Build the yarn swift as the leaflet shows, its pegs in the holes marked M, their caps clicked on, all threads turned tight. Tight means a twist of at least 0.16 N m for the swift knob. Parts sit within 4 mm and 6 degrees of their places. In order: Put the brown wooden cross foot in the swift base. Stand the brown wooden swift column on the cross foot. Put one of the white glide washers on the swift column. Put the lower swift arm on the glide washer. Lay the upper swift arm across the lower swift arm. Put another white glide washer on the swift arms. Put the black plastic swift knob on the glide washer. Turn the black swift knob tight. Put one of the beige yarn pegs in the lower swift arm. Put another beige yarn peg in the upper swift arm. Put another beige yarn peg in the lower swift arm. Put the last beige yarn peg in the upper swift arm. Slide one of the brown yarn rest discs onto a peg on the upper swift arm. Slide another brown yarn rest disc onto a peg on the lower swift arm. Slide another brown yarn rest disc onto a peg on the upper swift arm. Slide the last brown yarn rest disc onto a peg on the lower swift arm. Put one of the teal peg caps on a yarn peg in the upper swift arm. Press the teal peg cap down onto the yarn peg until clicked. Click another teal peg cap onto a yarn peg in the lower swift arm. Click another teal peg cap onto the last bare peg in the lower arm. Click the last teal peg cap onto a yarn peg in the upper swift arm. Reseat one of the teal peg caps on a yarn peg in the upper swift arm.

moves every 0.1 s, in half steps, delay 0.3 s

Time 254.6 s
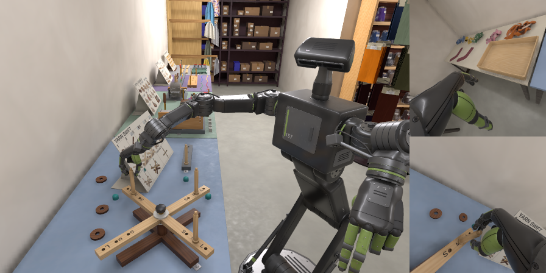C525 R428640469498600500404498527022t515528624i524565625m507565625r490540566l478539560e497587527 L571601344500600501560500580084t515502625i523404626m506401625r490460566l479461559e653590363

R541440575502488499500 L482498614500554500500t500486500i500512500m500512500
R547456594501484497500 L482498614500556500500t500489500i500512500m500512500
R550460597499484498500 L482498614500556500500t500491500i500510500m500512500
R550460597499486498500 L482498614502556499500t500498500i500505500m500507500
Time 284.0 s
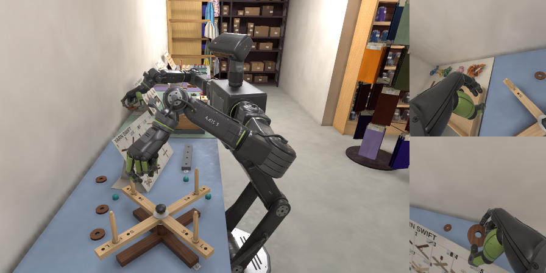C525 R406617579498588453400499503032t516514609i516577607m506545563r490543556l478542551e482587658 L458600400500600500576500565023t515472624i524434625m506434625r490459566l479461560e545584400

R570498402500464500500e450494473
R572498401498464501500e446492466
R572498401497464499500
R570496402500464500500
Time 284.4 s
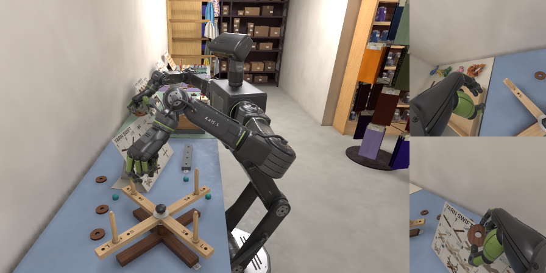C525 R421617558510588453403499477032t516514609i516577607m506545563r490543556l478542551e473585653 L458600400500600500576500565023t515472624i524434625m506434625r490459566l479461560e545584400

R570498402500464500500
R570500402498464501500
R572500401497464499500e431488416
R572498401499464498500
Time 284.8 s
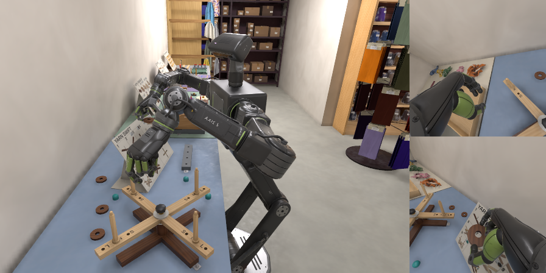C525 R436616536523588458413499451032t516514609i516577607m506545563r490543556l478542551e458583642 L458600400500600500576500565023t515472624i524434625m506434625r490459566l479461560e545584400

R570496402500464500500t502505500i500496500
R570498402498464501500
R570498402498464501500
R570498402498466501500e464494381
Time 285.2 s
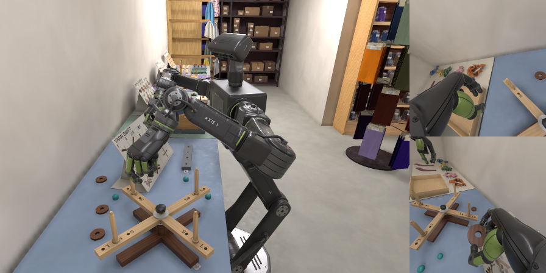C525 R452617514534588466429500430032t516514609i516577607m506545563r490543556l478542551e444581622 L458600400500600500576500565023t515472624i524434625m506434625r490459566l479461560e545584400

R572498403498466501500e475490378
R571498404498464501500
R566504408498464501500t499504499
R559518420498468501500
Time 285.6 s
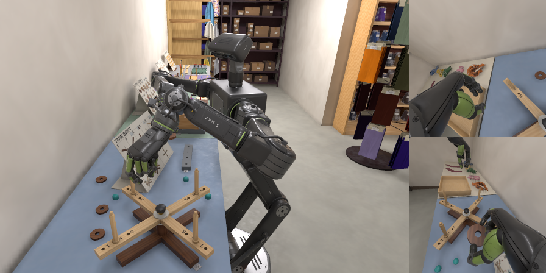C525 R467617493542588476450500413032t517515609i516578608m506545563r490543556l478542551e436579596 L458601400500600500576500565023t515472624i524434625m506434625r490459566l479461560e545584400

R539544448499480498500
R519566476
R505564496
R501548504498502501500
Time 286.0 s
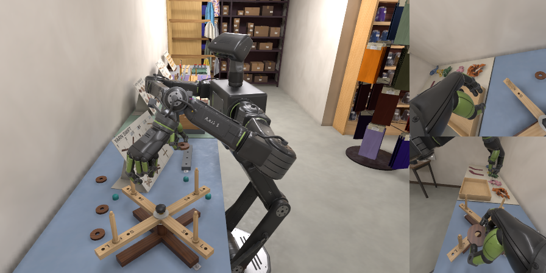C525 R481620474546588487474499404032t517515609i516578608m506545563r490543556l478542551e435583574 L458601400500600500576500565023t515472624i524434625m506434625r490459566l479461560e545584400

R499524504
hold
hold
hold
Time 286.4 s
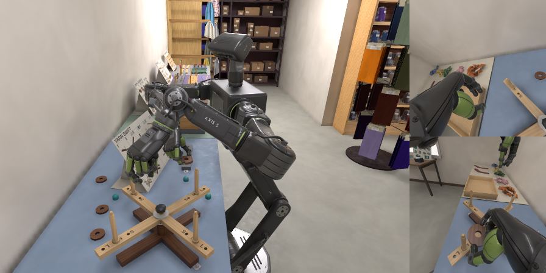C525 R482632472547587487474500403032t516515609i516578608m506545563r490543556l478542551e435590573 L458600400500600500576500565023t515472624i524434625m506434625r490459566l479461560e545584400

hold
R501498504
L500496506
R500500506 L501496508
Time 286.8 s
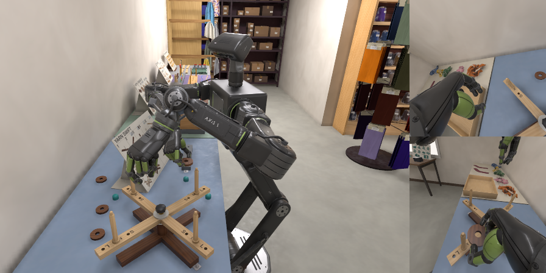C525 R482632472547587487474499403032t516515609i516578608m506545563r490543556l478542551e435590573 L458601400500600500576500565023t515472624i524434625m506434625r490459566l479461560e545584400

hold
hold
hold
R520500497
R538502493
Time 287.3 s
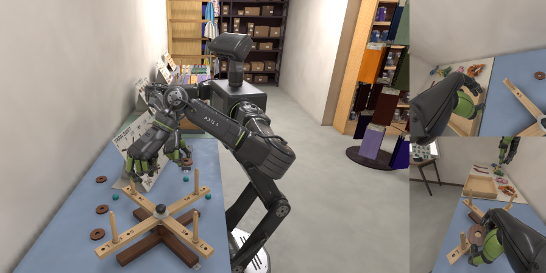C525 R482633473547587487474499403032t516515609i516578608m506545563r490543556l478542551e435590574 L458600401500600500576500565023t515472624i524434625m506434625r490459566l479461560e544584400

R545502491
R544502491
R532510495
R519518500e505508484
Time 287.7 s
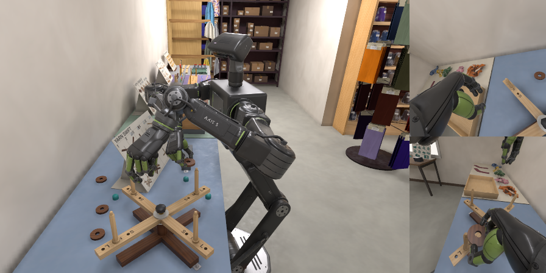C525 R487633471547587487474499403032t516515609i516578608m506545563r490543556l478542551e436590569 L458600401500600500576500565023t515472624i524434625m506434625r490459566l479461560e544584400

R509520501e503510490
R503518503e502512495
R501518504e501510497
R501516502
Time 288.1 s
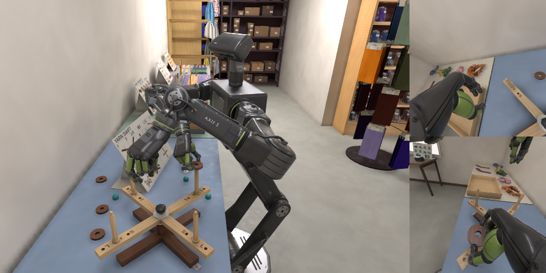C525 R492636470547587487474500403032t516515609i516578608m506545563r490543556l478542551e437592566 L458600401500600500576500565023t515472624i524434625m506434625r490459566l479461560e544584400

R501516502
R503514501
R501510504
R501502504
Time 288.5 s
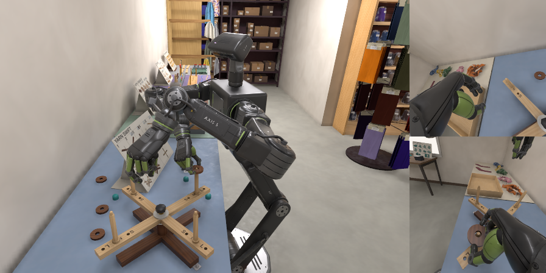C525 R492640470547587487474499403032t516515609i516578608m506545563r490543556l478542551e437594566 L458600401500600500576500565023t515472624i524434625m506434625r490459566l479461560e544584400

hold
hold
hold
R501514502
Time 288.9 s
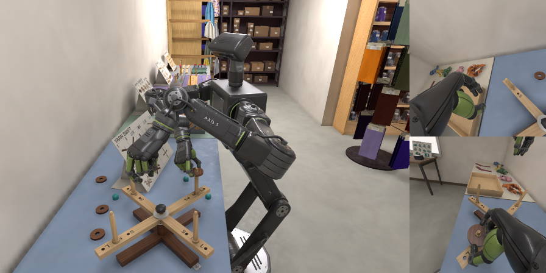C525 R493642470547587487474499403032t516515609i516578608m506545563r490543556l478542551e437595566 L458600401500600500576500565023t515472624i524434625m506434625r490459566l479461560e544584400

R501532502
R501544504
R501546504
R501548504
R503548501
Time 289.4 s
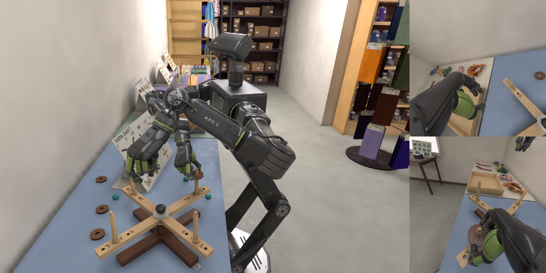C525 R492648470547587487474499403032t516515609i516578608m506545563r490543556l478542551e437599566 L458600401500600500576500565023t515472624i524434625m506434625r490459566l479461560e544584400

R503548501
R504546501
R504536499
R504524499
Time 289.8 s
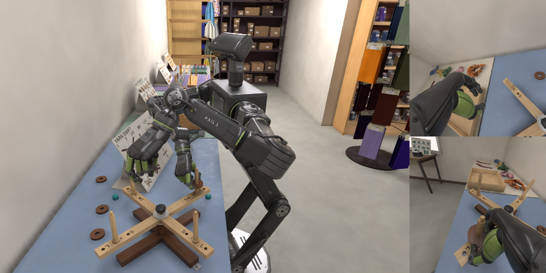C525 R493659470547587487474500403032t516515609i516578608m506545563r490543556l478542551e439607566 L458600401500600500576500565023t515472624i524434625m506434625r490459566l479461560e544584400

R503512501
hold
hold
hold
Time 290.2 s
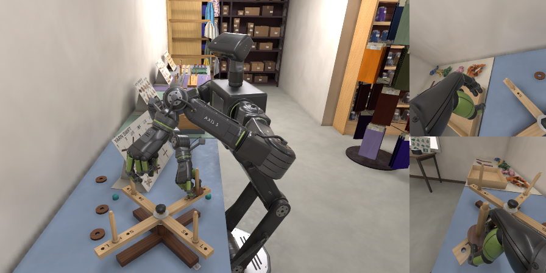C525 R493665469547587487474499403032t516515609i516578608m506545563r490543556l478542551e440611566 L458600401500600500576500565023t515472624i524434625m506434625r490459566l479461560e544584400

Rt499502500i500498500
Rt500499500i500499500
Rt499499502i499502503
Rt499496506i499504506
R503496503t499497506
Rt500499502i500502504m500500501r500499501l500500501
Rt500499501i500501502m500499505r500498504l501498504
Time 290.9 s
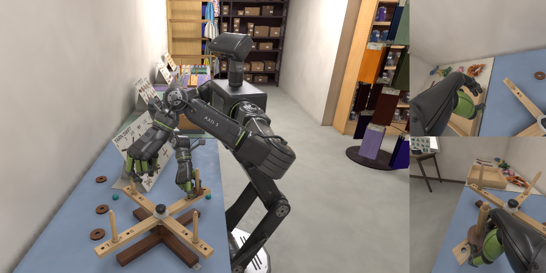C525 R493665469547587487474499403034t516513610i515579610m506545563r490543556l478542551e440611566 L458600401500600500576500565023t515472624i524434625m506434625r490459566l479461560e544584400

R501498502i500501501m500498507l500499503
Rm500498508r500498506l501498505 Lt500506501i500492502m499505497
Ri500501500m500500506r500499504l500500503 Lt499519502i497478503m499518482
Rm500500504r500500504l500500503 Lt500532500i494467500m499522464
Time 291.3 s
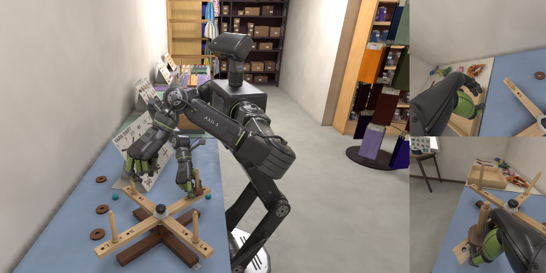C525 R493665469547587487474499403038t515511615i515583615m506544565r490542558l478541553e440611566 L458600401500600500576500565023t515472624i524434625m506434625r490459566l479461560e544584400

Rr500500503l500500502 Lt500533498i494470497m499514460
Rm500500502 Lt501523497i496481496m501504469
Rr500500502 Li496492497m501501487
Rl501500501 Lt500504499m501501494
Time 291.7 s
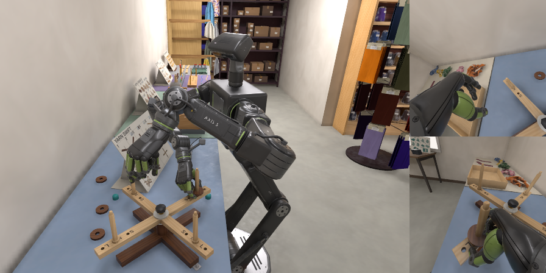C525 R493665469547587487474499403039t515510615i515584615m506543573r490541563l478540557e440611566 L458600401500600500576500565049t515495626i520407627m505455598r490459566l479461560e544584400

Lm500500497
R501496502 L499498504t500496501i500508502
R501474502l500499501 L489510517503504501500t500488501i500518498
R499446504 L475528532505508502500t500488501
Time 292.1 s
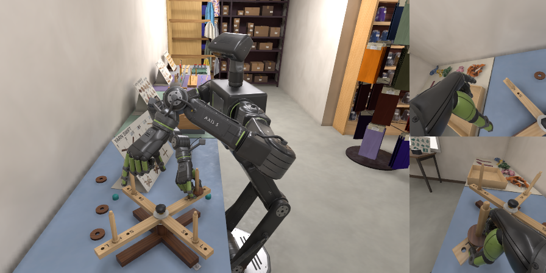C525 R493665469547587487474499403039t515510615i515584615m506543574r490541566l479540559e440611566 L458600401500600500576500565071t515512623i515394624m506457576r490459566l479461560e544584400

R483428525501506502500 L462546549508512504500t500489499i500512491
R464424550504514505500 L449556560510514505500t500490493e479502501
R446434571505520509500 L443562568511518507500t500494495
R436444585506524511500 L441564569511518509500t500496494
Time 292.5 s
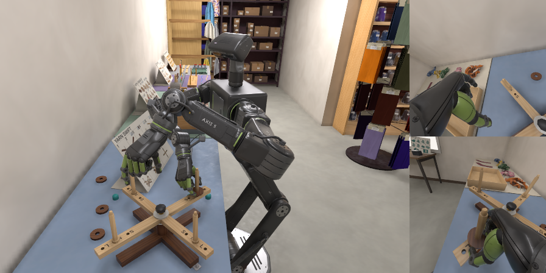C525 R493658470547587487474499403039t515510615i515584615m506543574r490541566l479539560e438605568 L454605405499600503579499562051t515501624i515412622m506456574r490459566l479461560e542585400

R432452591508526510500 L441568569511518509500t500498498i500501500
R431454589508526510500 L441568569511518509500t499498497i499500500
R431454589508526510500 L441566567511518507500i499500500
R431452589508526510500 L441566567513518506500i500499500
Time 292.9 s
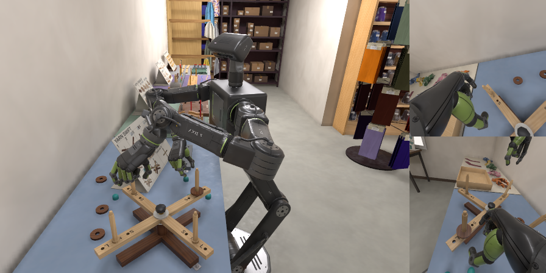C525 R480644485538591483459500409039t515510615i515584615m506543574r490541566l479539560e435594586 L441619419495599511586498551041t516492618i515416616m506456574r490459566l479461560e534586400

R432452591508526512500e523446598 L441566567513518508500t500500499
R432454591508524512500e532452593 L441566569513518506500
R431454589508524510500e539460590 L441566567512518504500
R429452590508526510500 L439568568512518504500
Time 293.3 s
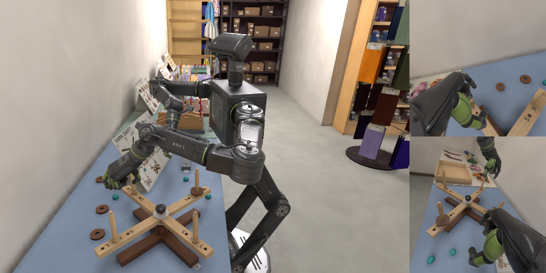C525 R464635504528594481441501419039t515510615i515584615m506543574r490541566l479539560e438584607 L428634434493598521592498538039t515490616i515416616m506456574r490459566l479461560e523592402

R429452590510526509500 L439568568512518504500e433534532
R431452587511526507500 L439566568512518504500e434532535
R431454587513526506500 L438566566512518504500
R431454587513526506500 L438568566514518504500
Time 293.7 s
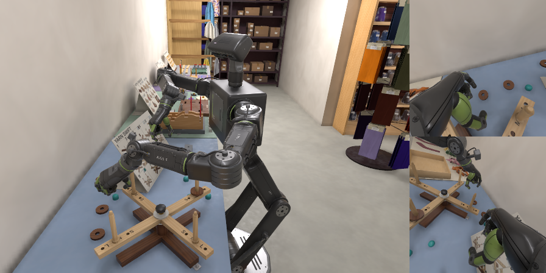C525 R448625523516597482427500432039t515510615i515584615m506543574r490541566l479539560e447577627 L415649448494595531597498525039t515490615i515415616m506456574r490459566l479461560e509599407

R430452585513526506500 L438566566514518504500
R430452585513526506500 L440564565512516504500
R432454585511526507500e531490528 L447556556512516504500
R434454584511526507500e527488523 L456548545510514503500
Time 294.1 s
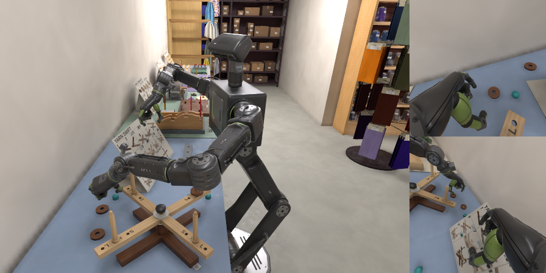C525 R433615542509599487415501447039t515510615i515584615m506543574r490541566l479539560e457575638 L401664463498591541599498511039t515490615i515415616m506456574r490459566l479461560e494608418

R439458576511522507500 L472542529505508502500
R448464564510520505500 L488536515
R461470547508516504500 L499522503
R473476532506512504500
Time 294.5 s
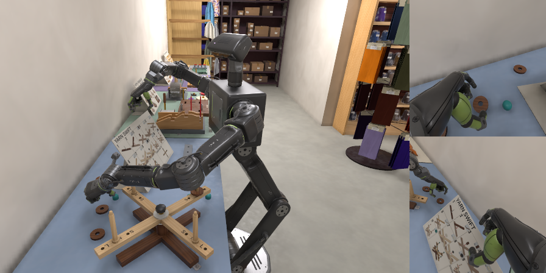C525 R417606560503600494406501465039t515510615i515584615m506543574r490541566l479539560e463573644 L390676475501588548600499500039t515490615i515415616m506456574r490459566l479461560e485617431

R487488517
R498494505
R502498499
hold
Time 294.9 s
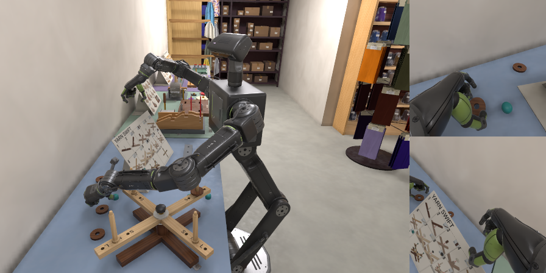C525 R409600570500600499403500475039t515510615i515584615m506543574r490541566l479539560e464573645 L389681476501588548600499499039t515490615i515415616m506456574r490459566l479461560e484619433

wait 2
R505498496 L503498497
R504498494 L504496494
R504498494
hold
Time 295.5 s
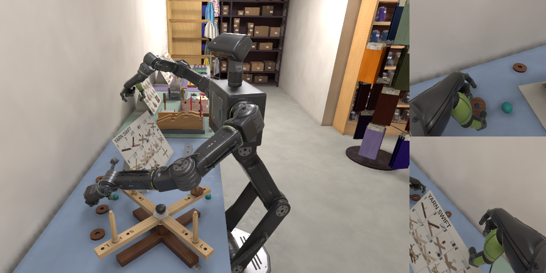C525 R409600571500600499403500475039t515510615i515584615m506543574r490541566l479539560e464573645 L389681476501588548600499500039t515490615i515415616m506456574r490459566l479461560e484619433

L502498499
hold
L502500499
L502512493501500502500
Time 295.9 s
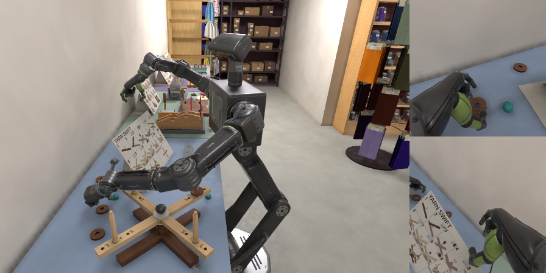C525 R409601570500600499403500475039t515510615i515584615m506543574r490541566l479539560e463572644 L389681475501588548600499500039t515490615i515415616m506456574r490459566l479461560e485619433

L502528487
L501538489
L501540496
L502532499501500502500
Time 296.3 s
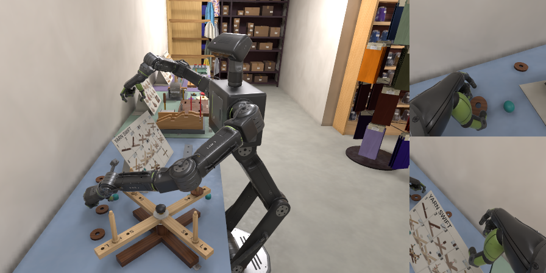C525 R409601570500600499403500475039t515510615i515584615m506543574r490541566l479539560e463572644 L389684474500588548600500500039t515490615i515415616m506456574r490459566l479461560e485621434

L504524499
L504512499
hold
hold
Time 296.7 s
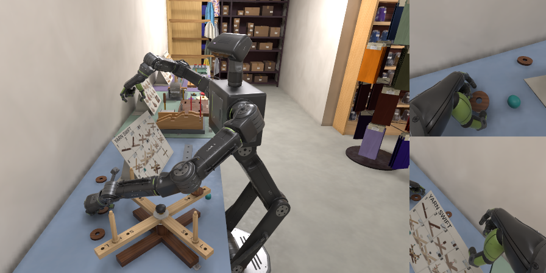C525 R409601570500600499403500475039t515510615i515584615m506543574r490541566l479539560e463572644 L389691473500588548600500499039t515490615i515415616m506456574r490459566l479461560e485626438

hold
L503502501
L504508501
L504510501
L505512502
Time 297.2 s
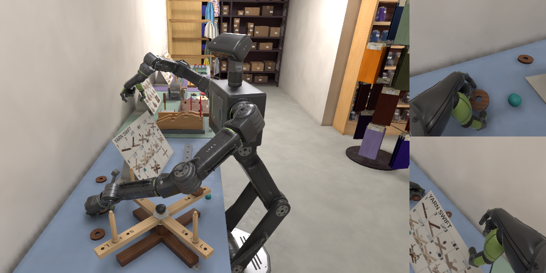C525 R409601570500600499403500475039t515510615i515584615m506543574r490541566l479539560e463572644 L389693473500588548600500499039t515490615i515415616m506456574r490459566l479461560e485626438

Lt499501500
L505510502
Li500501500
Lt498501501
